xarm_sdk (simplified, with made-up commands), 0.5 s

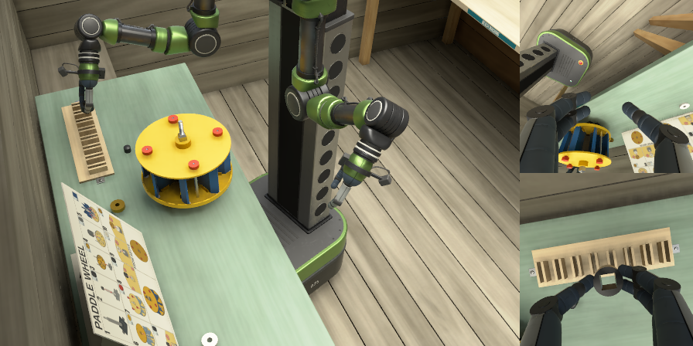R 502 -323 131, 24 -11 -97, -39 -92 1, 31, tips 0 -23 144, 12 24 146, -12 26 146. L 237 480 202, 17 -30 -94, 87 50 0, 44, tips 0 31 145, 12 -30 146, -12 -30 147. Base. Camera 978 1082 1230, -45 -54 -71, -77 64 -1
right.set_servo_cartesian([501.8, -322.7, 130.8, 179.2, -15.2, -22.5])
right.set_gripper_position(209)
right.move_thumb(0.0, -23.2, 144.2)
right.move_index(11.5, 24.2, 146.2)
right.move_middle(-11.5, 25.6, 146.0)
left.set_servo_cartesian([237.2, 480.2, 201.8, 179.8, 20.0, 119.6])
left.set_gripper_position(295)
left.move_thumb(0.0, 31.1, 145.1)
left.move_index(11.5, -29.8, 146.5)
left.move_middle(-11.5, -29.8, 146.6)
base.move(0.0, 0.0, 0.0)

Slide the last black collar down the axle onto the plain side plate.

right.set_servo_cartesian([460.4, -171.0, 194.6, 179.4, -14.7, -21.4])
right.set_gripper_position(109)
right.move_thumb(0.0, -4.9, 137.3)
right.move_index(11.5, 7.4, 141.3)
right.move_middle(-11.5, 8.8, 141.0)
left.set_servo_cartesian([237.3, 480.4, 201.6, 179.8, 20.1, 119.6])
left.move_thumb(0.0, 31.4, 145.1)
left.move_index(11.5, -29.9, 146.4)
left.move_middle(-11.5, -30.5, 146.5)
